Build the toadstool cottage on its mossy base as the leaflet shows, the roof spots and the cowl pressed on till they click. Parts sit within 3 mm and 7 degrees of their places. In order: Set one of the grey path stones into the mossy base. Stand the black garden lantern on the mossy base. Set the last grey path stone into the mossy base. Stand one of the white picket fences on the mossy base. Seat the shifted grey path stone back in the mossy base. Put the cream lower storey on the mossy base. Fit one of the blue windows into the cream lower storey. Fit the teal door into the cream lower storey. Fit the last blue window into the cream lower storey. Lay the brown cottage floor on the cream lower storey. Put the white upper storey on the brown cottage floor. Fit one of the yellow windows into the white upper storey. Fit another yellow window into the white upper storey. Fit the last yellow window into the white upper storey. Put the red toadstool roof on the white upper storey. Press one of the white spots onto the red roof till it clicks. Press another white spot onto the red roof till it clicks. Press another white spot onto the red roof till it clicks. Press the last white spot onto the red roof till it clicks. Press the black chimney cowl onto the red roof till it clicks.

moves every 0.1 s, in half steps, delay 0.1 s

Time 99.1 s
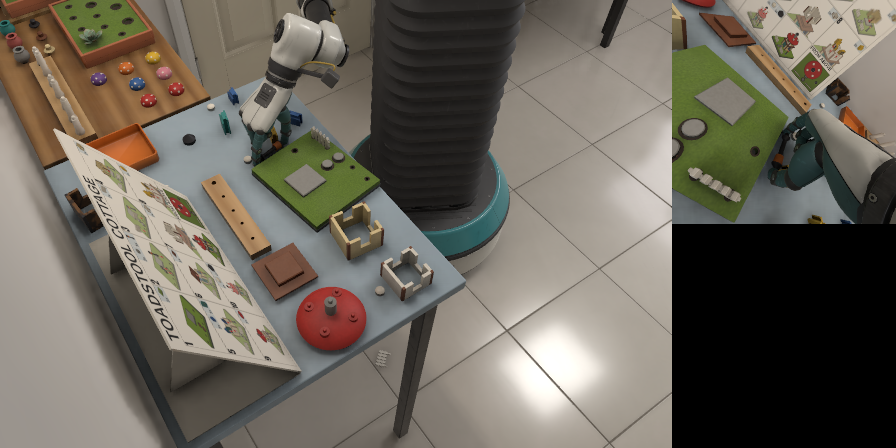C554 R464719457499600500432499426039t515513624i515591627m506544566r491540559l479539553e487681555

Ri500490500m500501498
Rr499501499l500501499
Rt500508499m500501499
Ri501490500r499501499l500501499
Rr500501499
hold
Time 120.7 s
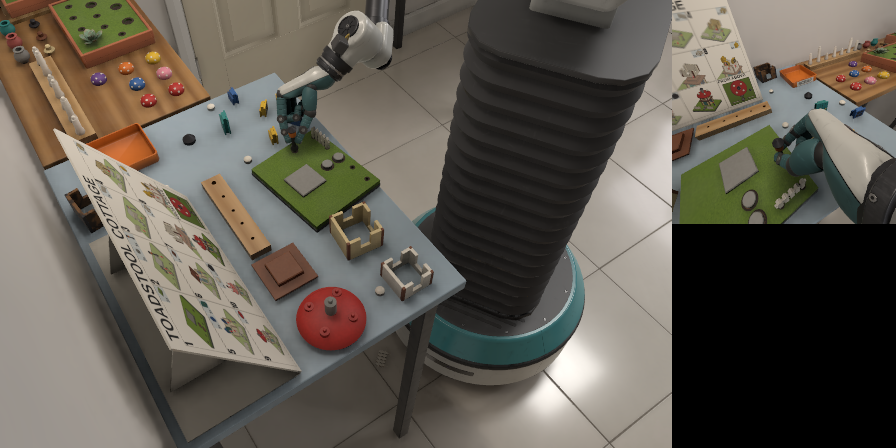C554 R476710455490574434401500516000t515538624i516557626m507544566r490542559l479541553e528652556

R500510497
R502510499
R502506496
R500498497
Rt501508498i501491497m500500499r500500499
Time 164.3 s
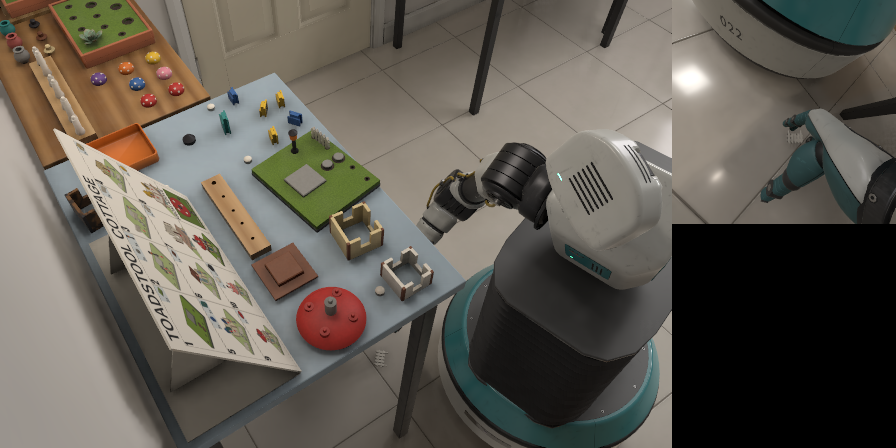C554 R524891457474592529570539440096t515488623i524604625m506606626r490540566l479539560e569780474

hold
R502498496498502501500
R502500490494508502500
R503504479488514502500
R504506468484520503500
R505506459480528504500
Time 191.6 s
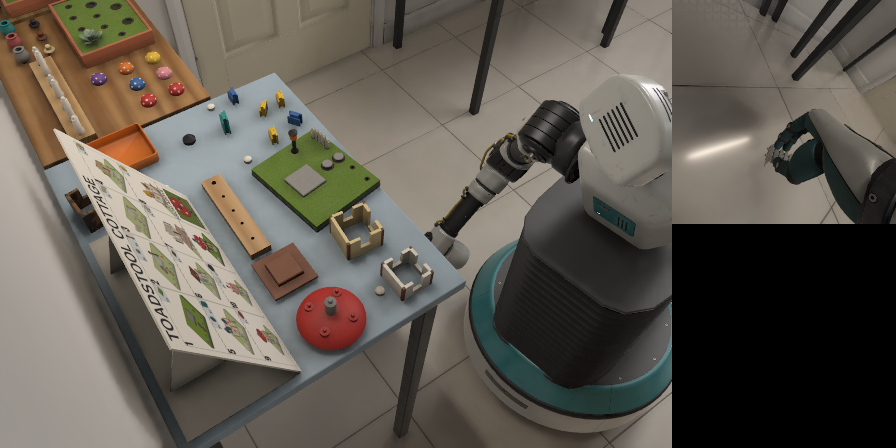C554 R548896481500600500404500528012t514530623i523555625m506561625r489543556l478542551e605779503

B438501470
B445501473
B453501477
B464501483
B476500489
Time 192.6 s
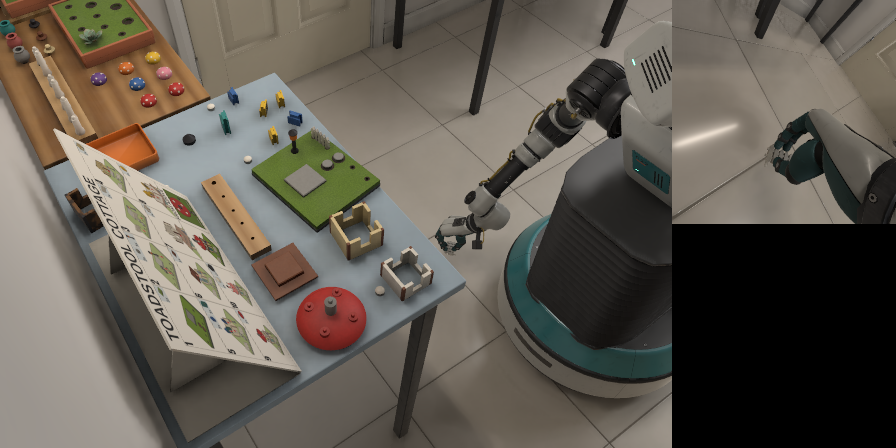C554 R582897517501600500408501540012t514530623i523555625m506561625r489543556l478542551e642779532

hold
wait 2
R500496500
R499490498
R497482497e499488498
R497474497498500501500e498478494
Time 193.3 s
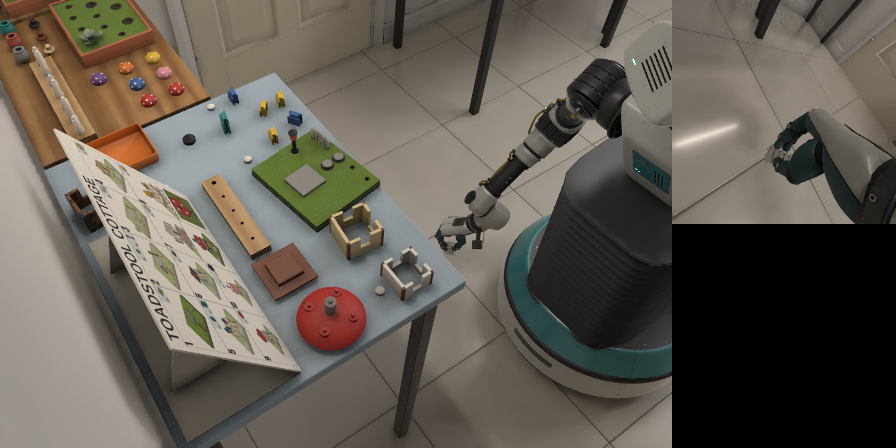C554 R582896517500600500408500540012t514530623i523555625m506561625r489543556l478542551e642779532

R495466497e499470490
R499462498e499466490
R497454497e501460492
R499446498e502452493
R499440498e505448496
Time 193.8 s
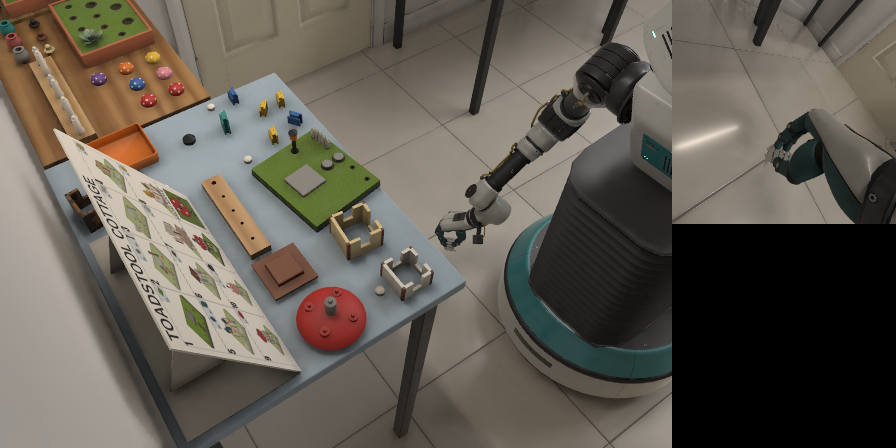C554 R581888517500600499408500540012t514530623i523555625m506561625r489543556l478542551e642772531

R500440500501500502500e504448499
R500444500e504450499
R501450502500500500500e502454496
R500452500e501454494
R502456499e498456491
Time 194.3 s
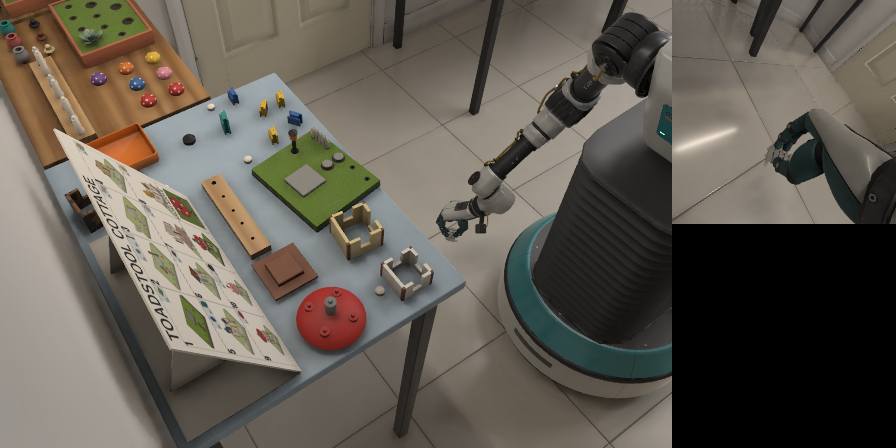C554 R581875516499600499408499540012t514530623i523555625m506561625r489543556l478542551e643759531

R502454499e501456492
R503454500e499456490
R501450502e499452493
R502452499e497452490
R500452500e498452491
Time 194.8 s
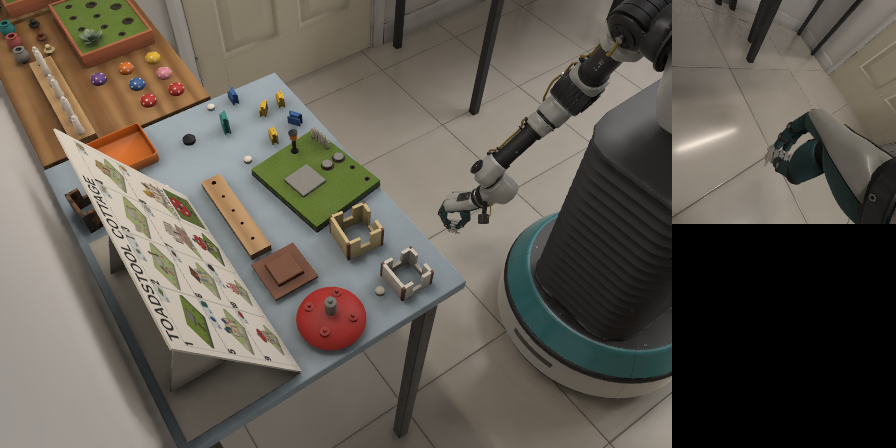C554 R581865516499600499408500540012t514530623i523555625m506561625r489543556l478542551e643748529

R500452500e498452491
R501452502e498452491
R503450500e499452493
R502450499e499452493
R503452500e498452494
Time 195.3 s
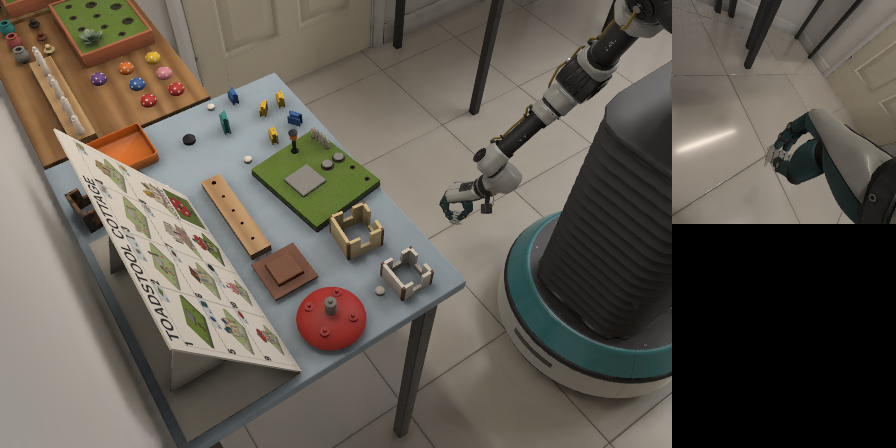C554 R580853516499600499408500540012t514530623i523555625m506561625r489543556l478542551e643737527

R503450500e499452496
R503450500e499452496
R503452500e498452494
R500450500e499452496
R500450500e497452497
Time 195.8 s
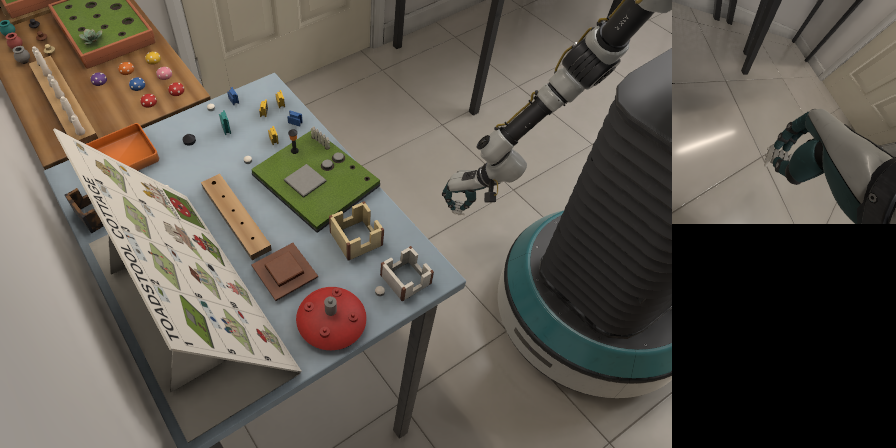C554 R581842516499600499408500540012t514530623i523555625m506561625r489543556l478542551e643725526

R501452502e496452495
R503452500e498452494
R503450500e499452498
R503452500e497452497
R503452500e497452497
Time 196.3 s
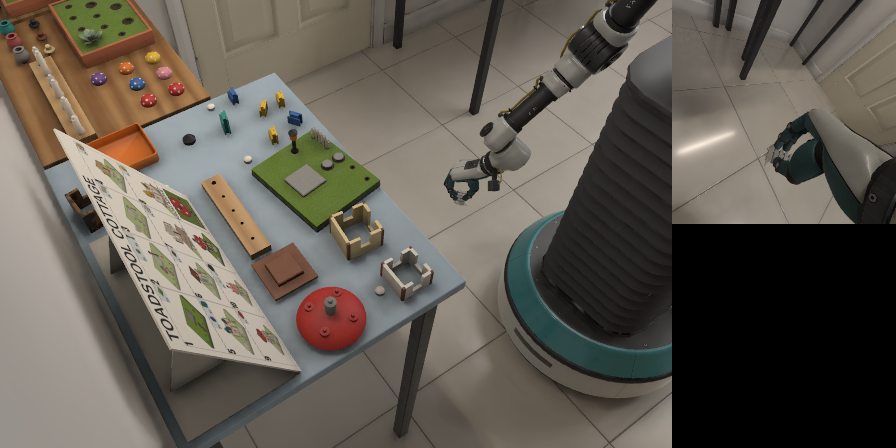C554 R581832517499600499408500540012t514530623i523555625m506561625r489543556l478542551e643714526

R500450500e496452495
R500450500e496452495
R503452500502500499500e495452494
R503452500e496452495
R503450500e497452497
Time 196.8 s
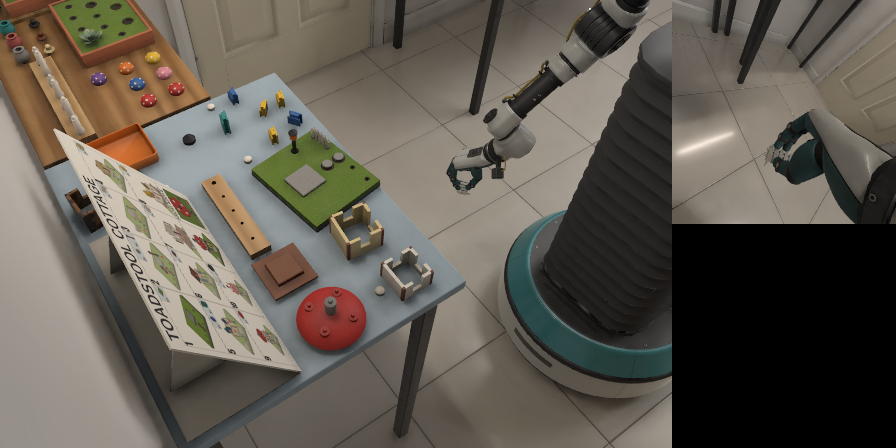C554 R582820517500600499408500540012t514530623i523555625m506561625r489543556l478542551e643702525

R503450500e499452498
R502452499e496452495
R502452499e496452495
R500452500e496452495
R503454500e495452494
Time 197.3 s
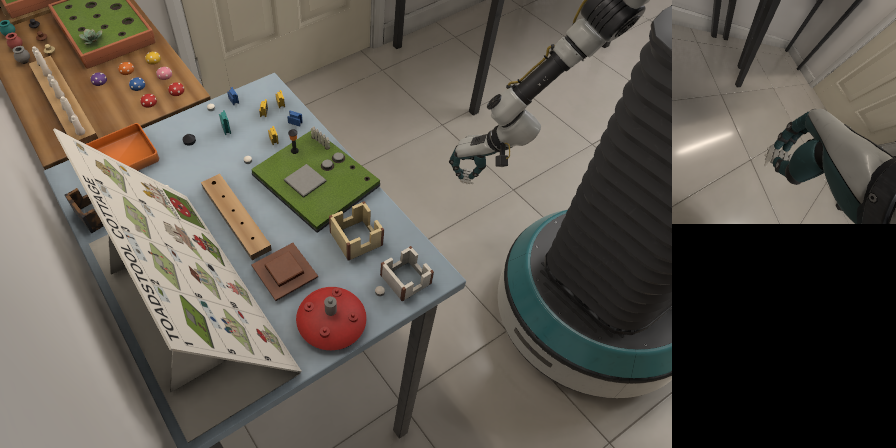C554 R582808517500600499408500540012t514530623i523555625m506561625r489543556l478542551e643690524

R503458500e488452486
R502464499e478454477
R502474499e482464481
R502482499e490478491
R503490500502500499500e497492500
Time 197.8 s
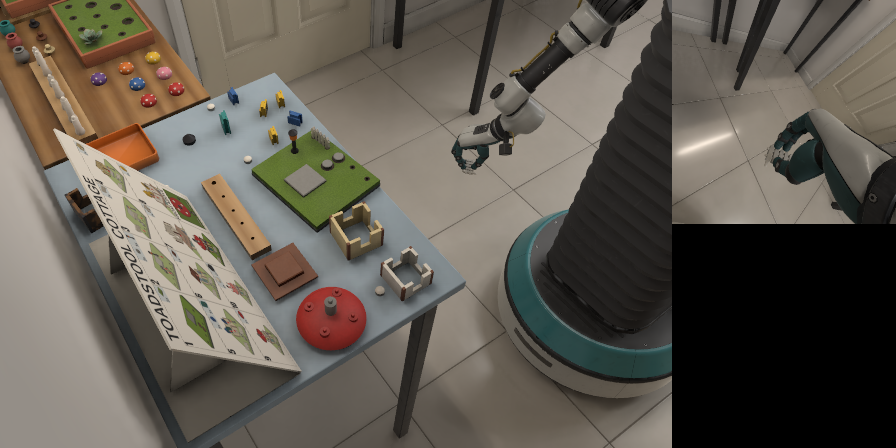C554 R582799517500600499408500540012t514530623i523555625m506561625r489543556l478542551e640679521

hold
hold
hold
R476484496497496505500
R451472491495490512500
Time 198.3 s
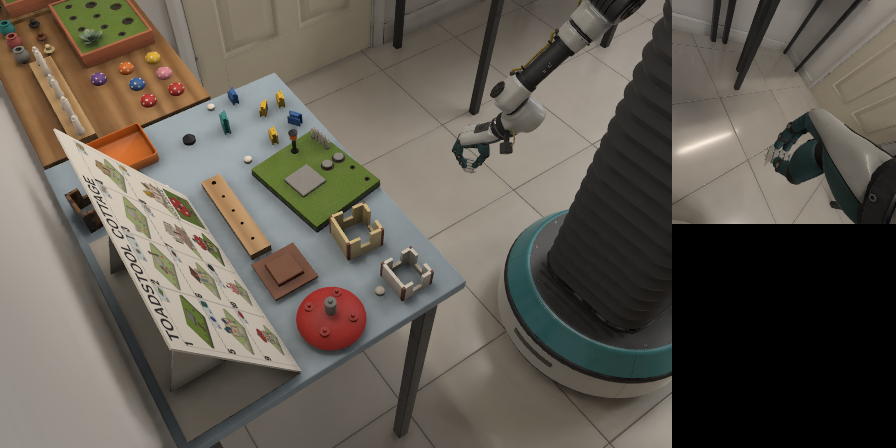C554 R582799517500600500408500540012t514530623i523555625m506561625r489543556l478542551e640679520

R425458485490484519500
R415450479489480522500
R408440477488478523500
R410436476486476524500
R413430474486474524500
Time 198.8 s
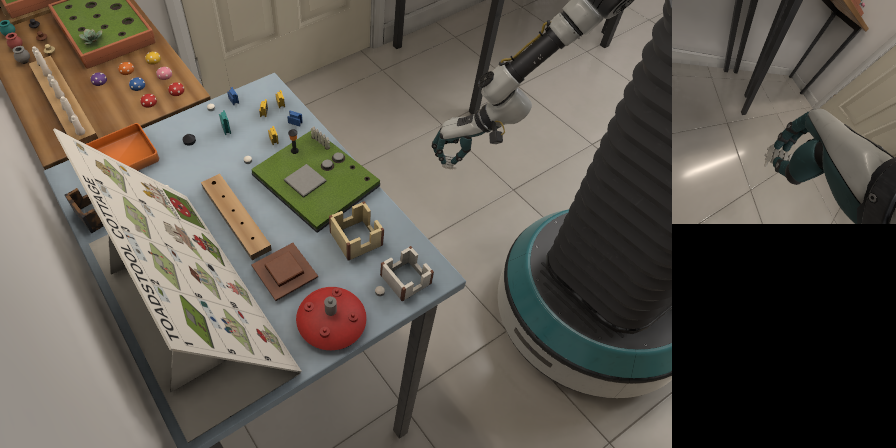C554 R565790514487599492404490528012t514530623i523555625m506561625r489543556l478542551e637677524

R416428471488472523500
R419422468489472522500
R425420469489470522500
R431416467488468520500
R438416466490468519500
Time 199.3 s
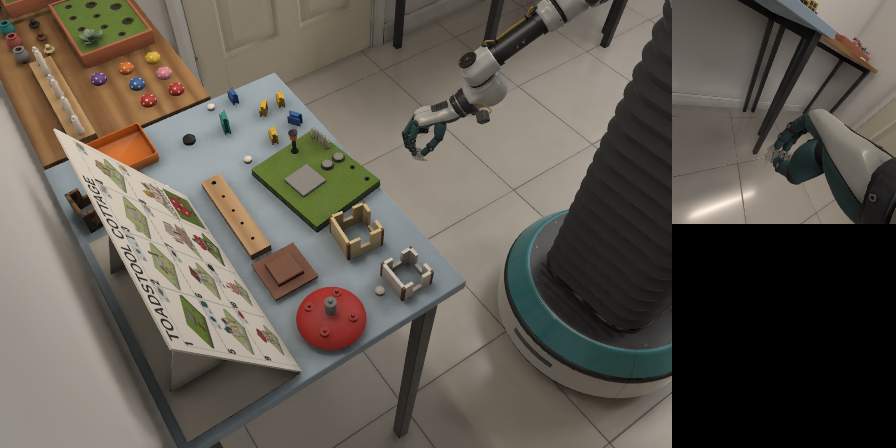C554 R544773506472593477404473507012t514530623i523555625m506561625r489543556l478542551e632674529

R450424468493472516500
R464434475495476512500e493492514
R472444479496480508500e493492514
R472438476496478511500e487488516
R469426472497472513500
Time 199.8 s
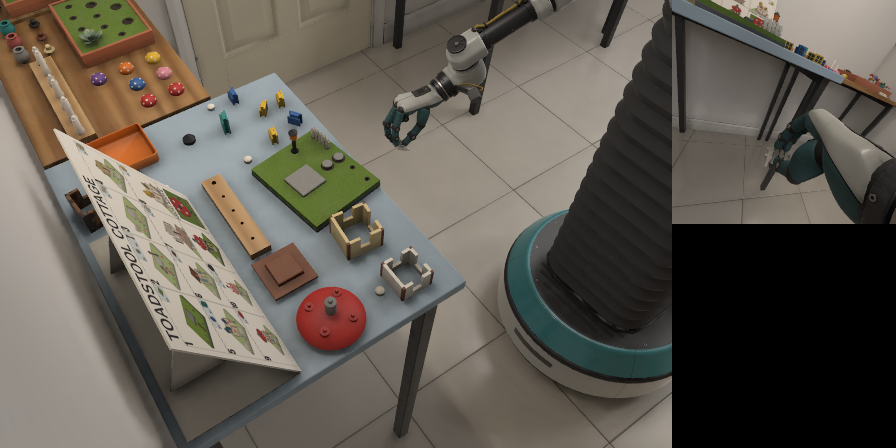C554 R533757499468588464408462487012t514530623i523555625m506561625r489543556l478542551e629671533

R469414466496464514500
R472410466497462513500
R479412468500462513500
R486416470503462510500
R494420474505460509500
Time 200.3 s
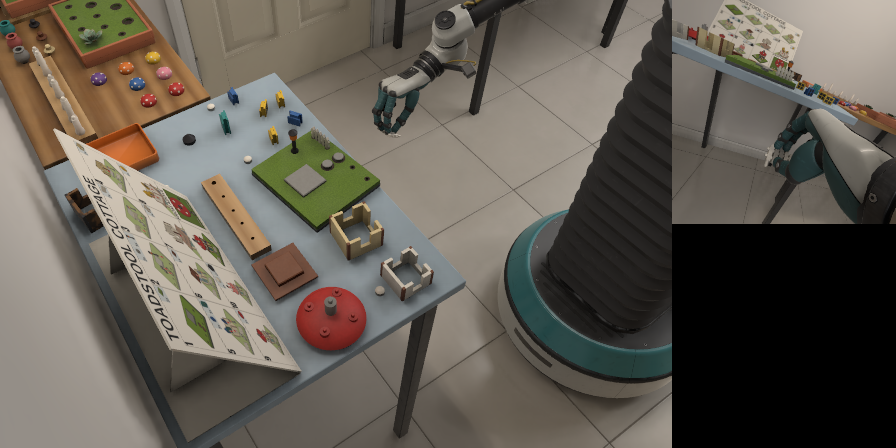C554 R526739492471584454420452464012t514530623i523555625m506561625r489543556l478542551e624666539

R499420477508460506500
R503424482509460505500
R506428485511462504500t502512497
R509432490514462504500
R514432491515462503500
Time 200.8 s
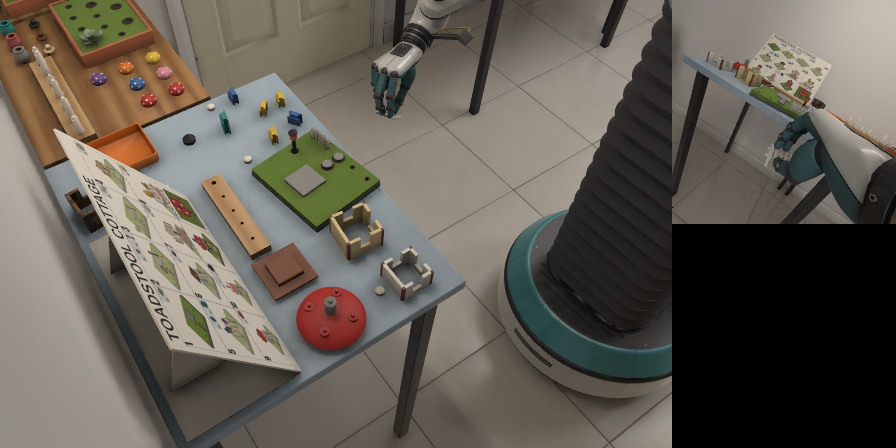C554 R525721487482586452439452437012t514530623i523555625m506561625r489543556l478542551e619660545

R516438497518464503500
R518440503520466502500
R520444509523468499500
R520444515526470500500
R521448519528470500500
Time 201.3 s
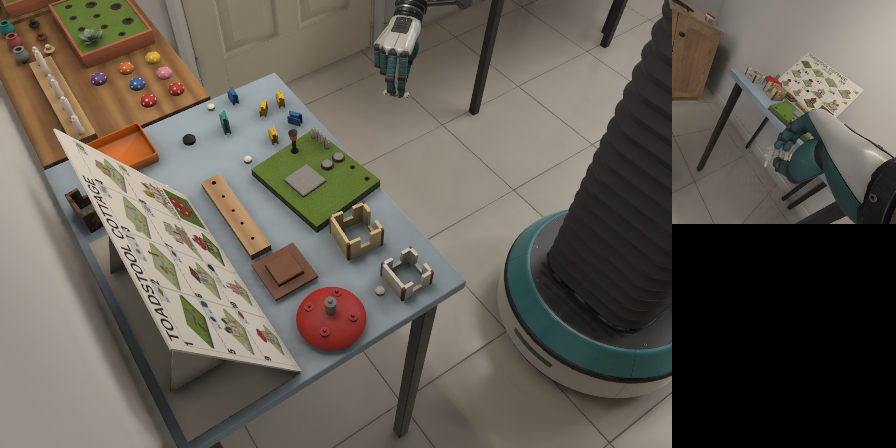C554 R529708487492592461460461417012t514530624i523555625m506561625r489543556l478542551e614652550

R520450525530472498500
R521450529530474498500
R521450532533476499500
R518454532531480500500
R513460528528484500500t502513496
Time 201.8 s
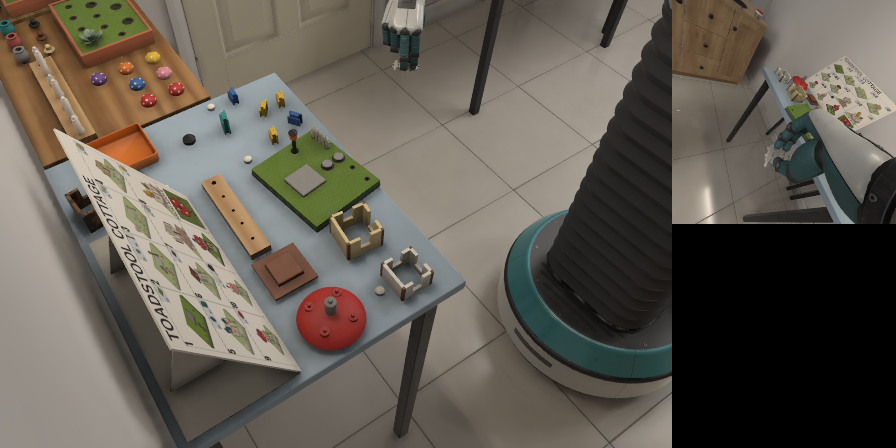C554 R534696495499599486482486403012t514531624i523555625m506561625r489543556l478542551e610644555

R509470521518490500500t502512497
hold
hold
R503498497502500499500
hold
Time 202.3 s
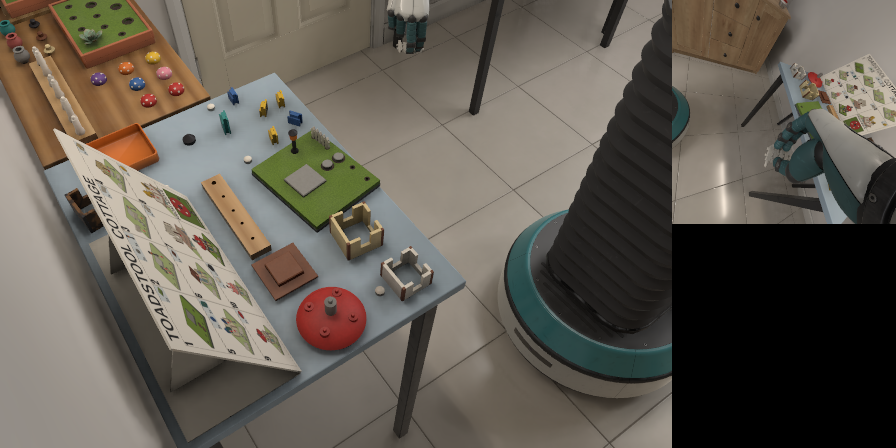C554 R536690500500600500490500401012t514531624i523555625m506561625r489543556l478542551e609639557

hold
R502496499
hold
hold
R503496497
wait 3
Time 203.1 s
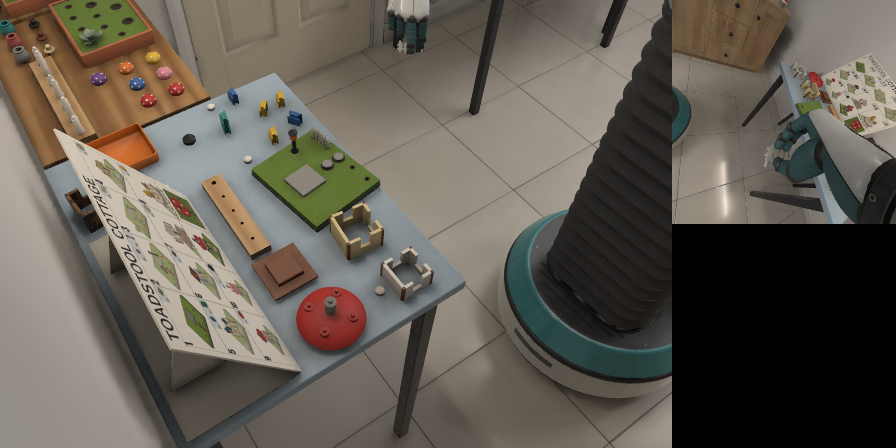C554 R536690500500600500490500401012t514531624i523555625m506561625r489543556l478542551e609640556

B501498501
B503493507
B507485515
B512476524
B517467532
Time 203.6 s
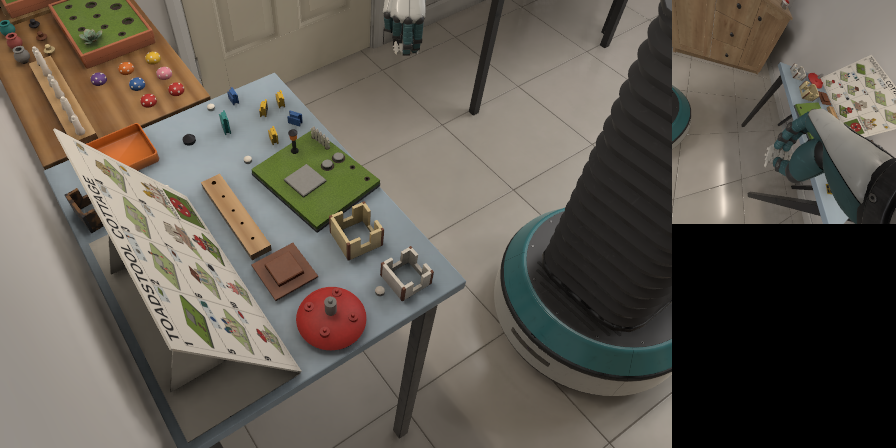C554 R534690498500600500492500400012t514531624i523555625m506561625r489543556l478542551e604640556

B520460539
B524453545
B527448551
B530443556
B532440560
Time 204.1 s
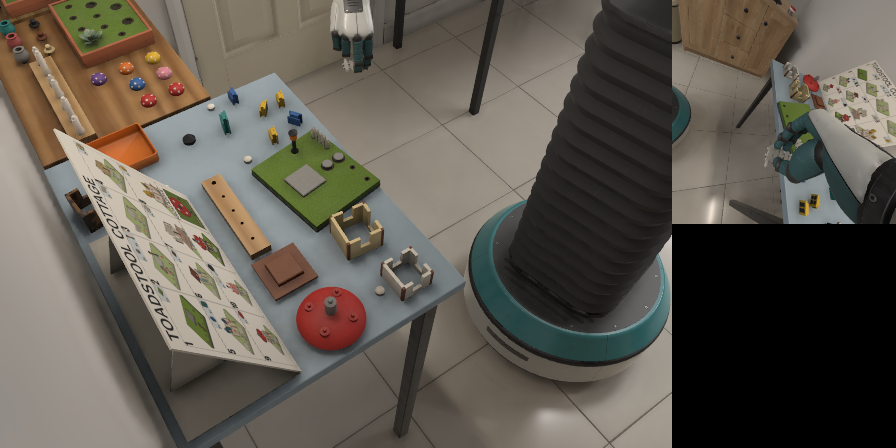C554 R506690485500600500508500400012t514531624i523555625m506561625r489543556l478542551e571640554

R502498496 B534437563
B534436564
B534435565
B533438562
B532441559
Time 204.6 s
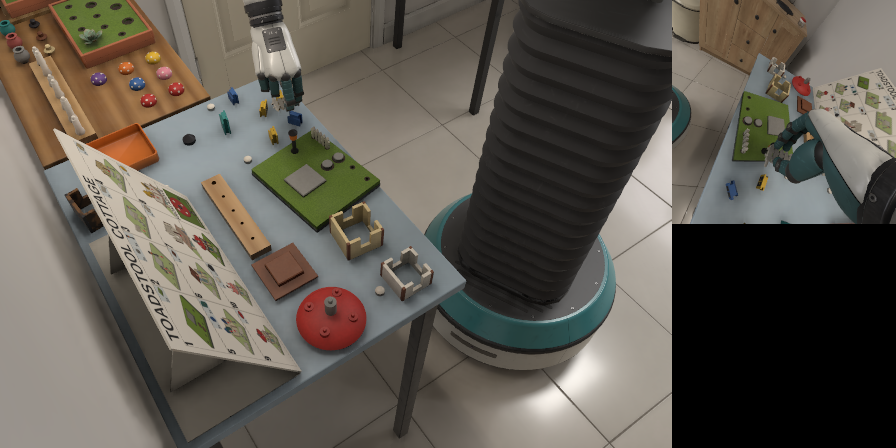C554 R472691459500600500531500405012t514531624i523555625m506561625r489543556l478542551e521640541

B530444556
B527448552
B524453546
B520461538
B517468532
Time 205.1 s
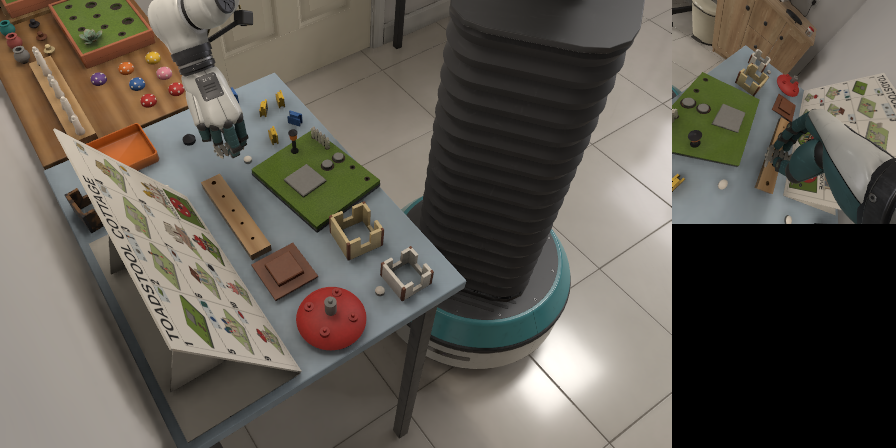C554 R450691432500600500548500412012t514531624i523555625m506561625r489543556l478542551e481640521

B512476525
B507484515
B503492507
hold
hold
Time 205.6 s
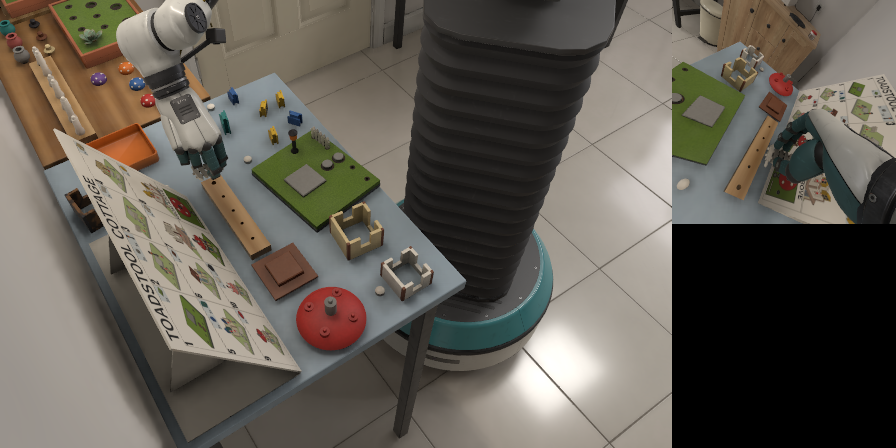C554 R444691422500600500554500416012t514531624i523555625m506561625r489543556l478542551e466639512

hold
hold
hold
R503514500500502500500
R510532499500504500500
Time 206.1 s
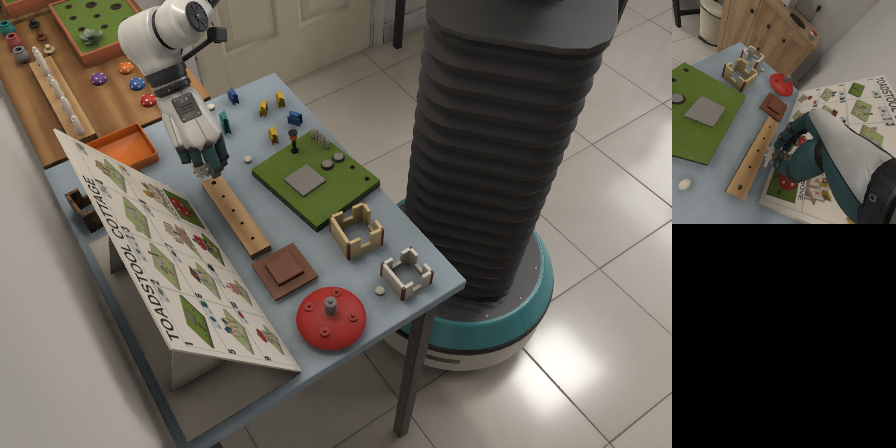C554 R444690422500600500553500415012t514531624i523555625m506561625r489543556l478542551e466640511

R513552500500506500500
R514562498500508500500
R514568498500510500500
R513570500500510500500
R510560499500508500500
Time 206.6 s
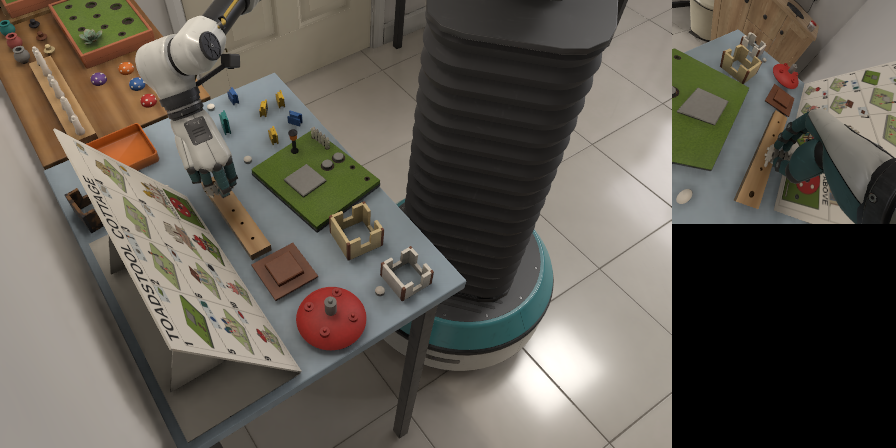C554 R446705422501600500548500412012t514531624i523555625m506561625r489543556l478542551e471648510

R508544501
R507522499498502501500
hold
hold
hold
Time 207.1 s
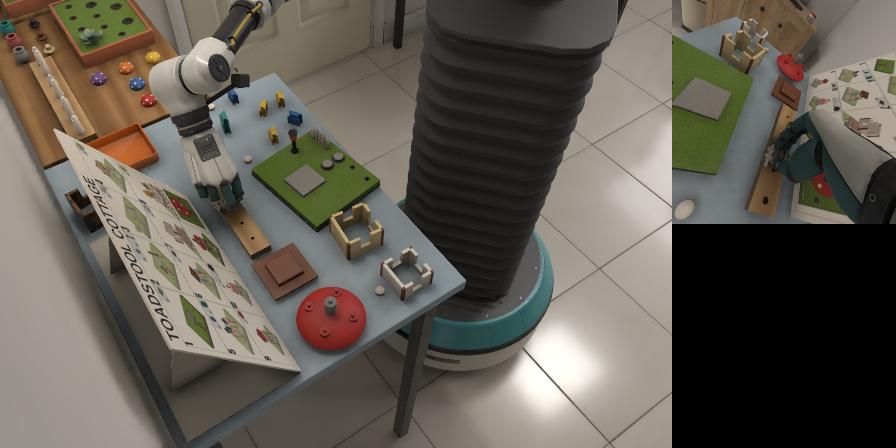C554 R448713422500600500545499411012t514531624i523555625m506561625r489543556l478542551e476654509

hold
R503498500
R503500500
R504502502
R504502502
R503502500
R503502500
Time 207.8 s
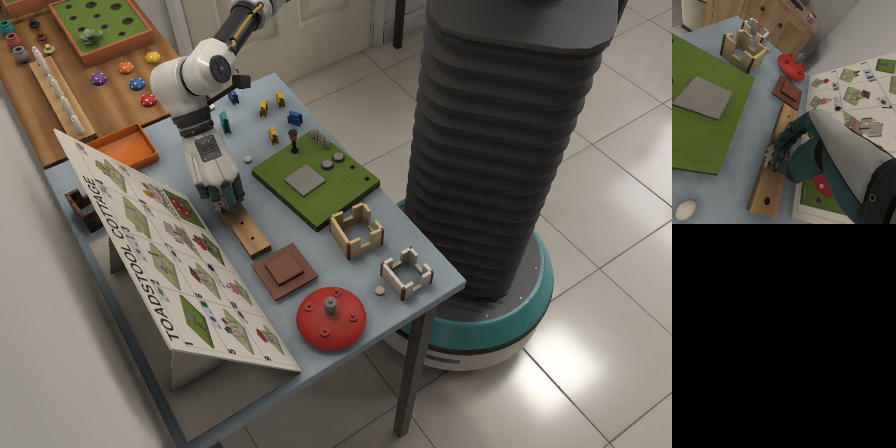C554 R448714422500600500545499411012t514531624i523555625m506561625r489543556l478542551e476654510

R502502499
R503502500
R503496500t503514496i499494498m499492497
hold
hold
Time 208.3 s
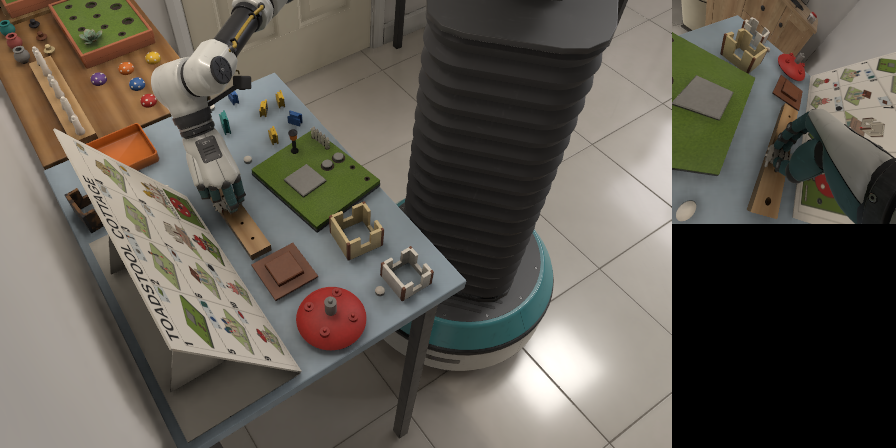C554 R448714422500600500545500411012t513531624i523555625m506561625r489543556l478542551e476654509

hold
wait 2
Rt503513496i499495498m500493497l500499500
Rt502507498i499502499m500499498r501499502l500499501
Rt502497500i501511501m500506500r500499504l501498503
Rt501493501i501514501m500509500r500498508l501498505
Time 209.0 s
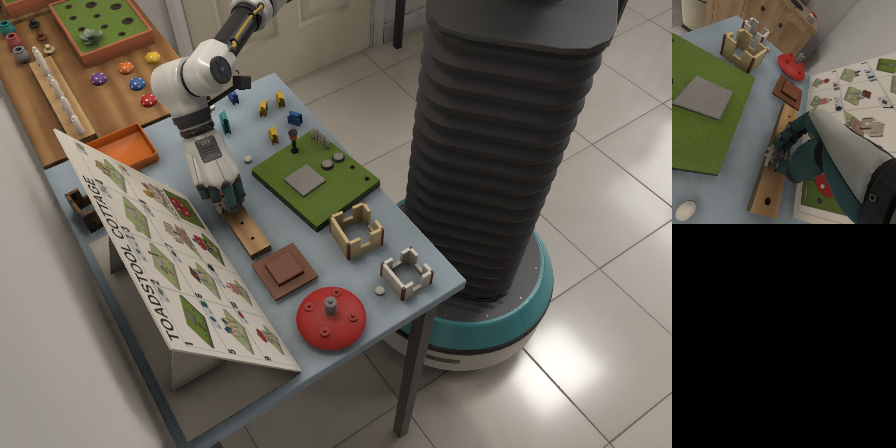C554 R448714422500600500546499411013t514531624i523557625m506562625r490542557l477541552e476654509

Rt501490501i500512501m501509501r500499505
Rt500491501m501505500r500500502
Rm500501500r500500502l501500502
Rt500495500
Rr500500502
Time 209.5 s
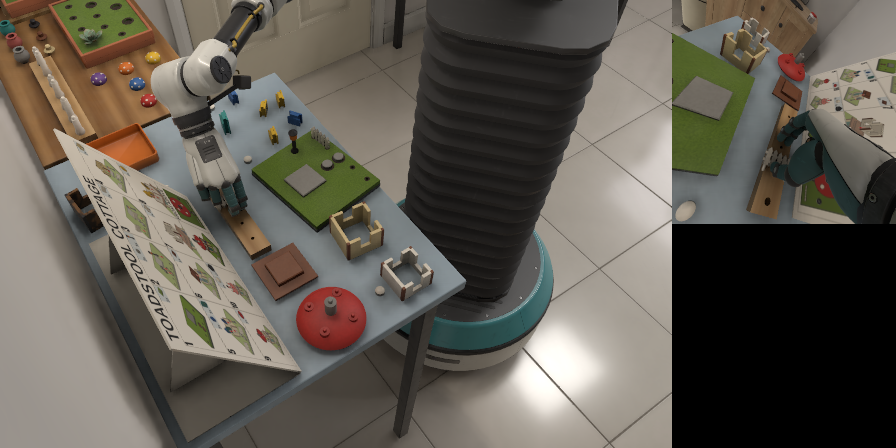C554 R448714422500600500546500411033t515522624i524571626m506571625r490541564l479539557e476654509

Rt500498500r500500502l500500502
hold
Rt500500501
Rt500501501
R503492500t500502500
R503486500
R502478499t500502500
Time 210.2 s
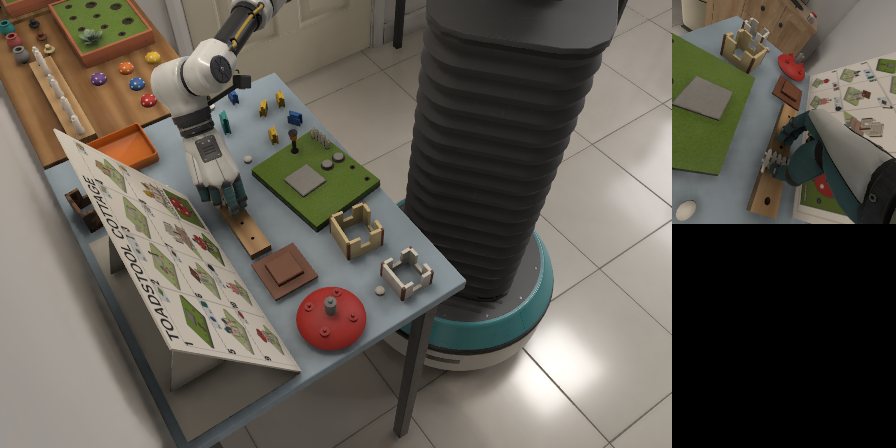C554 R448714422500600500546500411034t515521625i523571626m506570625r490541566l478539559e476654510

R502470499t500501500
R503464500
R503466500
hold
hold
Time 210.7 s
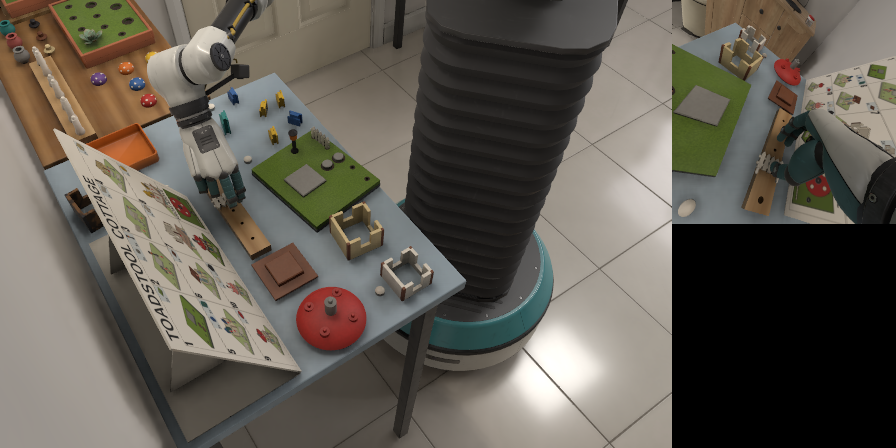C554 R448707422500600500545500411032t515523625i523571626m506570625r490541566l478539559e473650512

hold
hold
Rt500498500i500503500m500498499
R503496500t500488502i498514502m499486490
Rt500476501i496526501m499478474
Rt500470498i495529498m500478458
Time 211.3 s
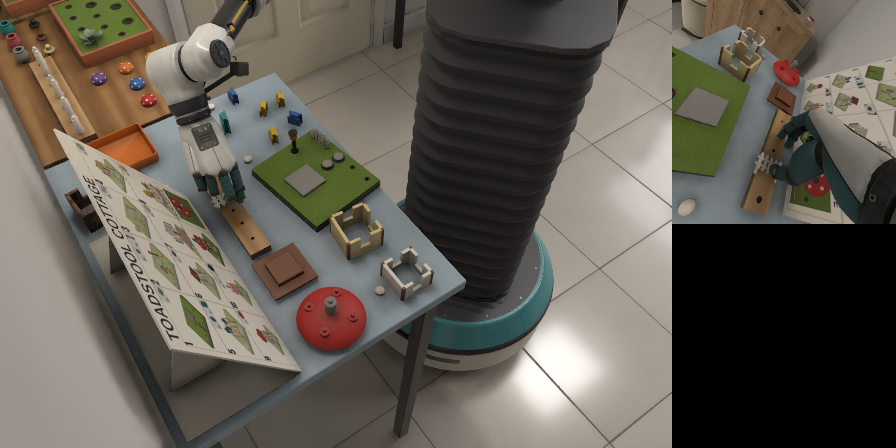C554 R448707422500600500546499411040t515515626i522581627m505560618r490541566l478539559e473650512

Rt500477497i494519496m501489464
Rm501497479
Rm501499492
Rm500500497
R502496499501502502500t500506501i499497501
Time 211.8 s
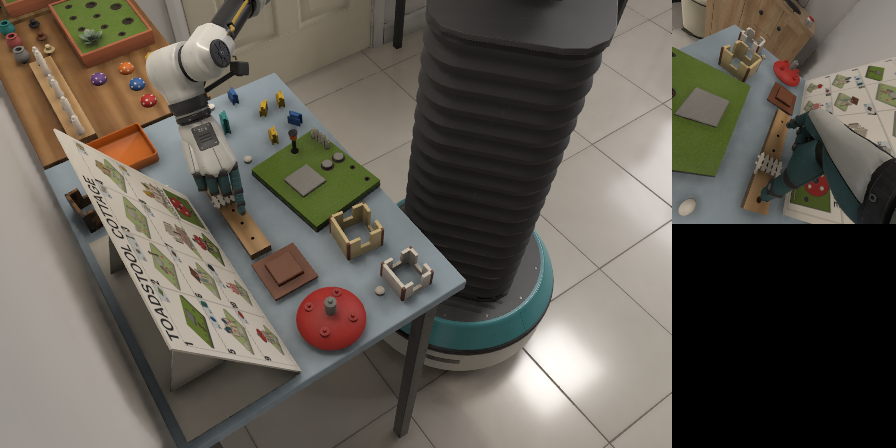C554 R448707422500600500546499411071t515488623i516605624m506543575r490541566l478539559e473650512

R501496502500508503500t500516501i499489501
R501496502499516506500t500515501i499488501
R500498503499524508500t500507500i500488500
R500498503498532510500t500505500m500500499r500500499
R501498504496536511500t500502500i500498500m500499500r500499500
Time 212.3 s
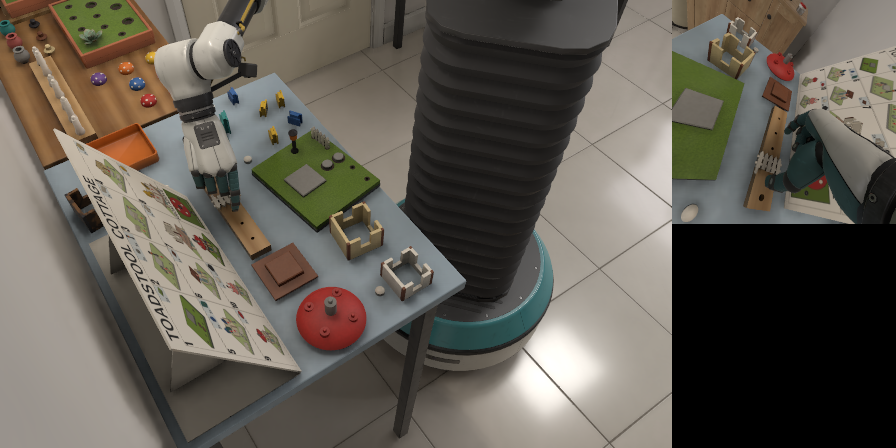C554 R448707422497600500535501406049t515503624i515590625m506544574r490541566l478539559e473649515

R501498504497536513500i500499500
R503498503497536513500
R501498502499536514500
R503500500499536514500m500501500
R503500500500536516500
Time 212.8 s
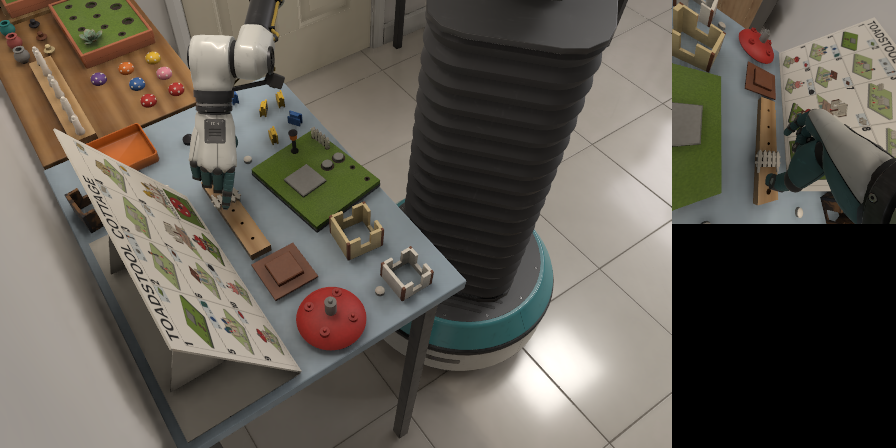C554 R447707423487599500508501400045t515505624i515588625m506543575r490540566l478539559e476651522

R503500500501536517500
R500498500503536519500
R500500500504536517500
R502500499504536517500
R502502499506534516500
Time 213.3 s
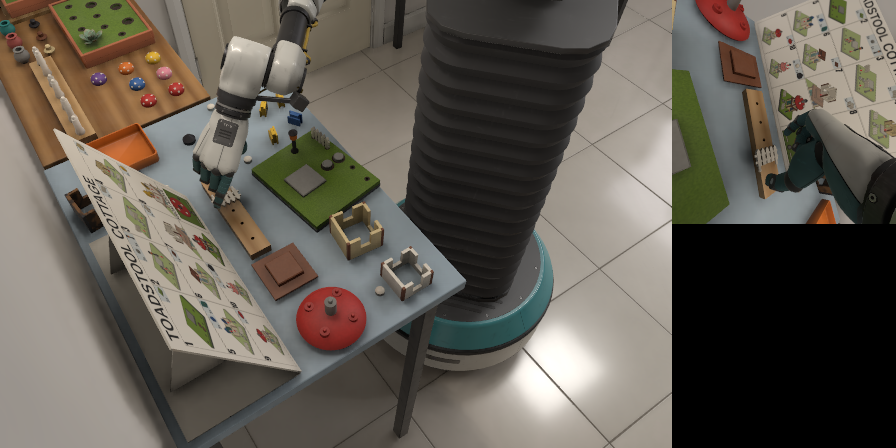C554 R446707424475597506478500402046t515505624i515588625m506544575r490540566l478539559e488663520

R500502497507534518500
R500502497508534519500
R500504497510534518500
R500504497510534518500
R500504497511534517500
